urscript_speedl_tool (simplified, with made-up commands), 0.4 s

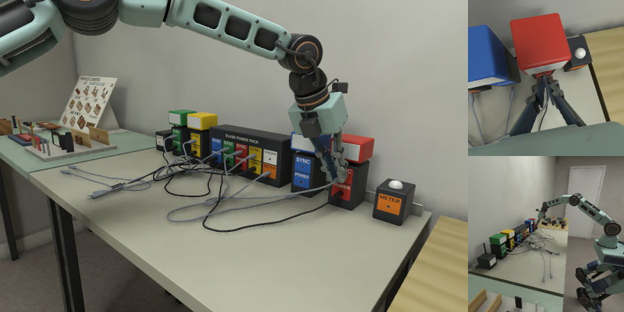R 232 217 643, 41 88 22, 73 -17 -66, 11. Base. Camera 312, 0 27 96, 100 -2 0

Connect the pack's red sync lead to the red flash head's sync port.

speedl(in_tool([0.032, -0.004, 0.013, 0.00, 0.00, 0.00]), a=5)
rq_move(255)
set_base([0.000, 0.000, 0.000])
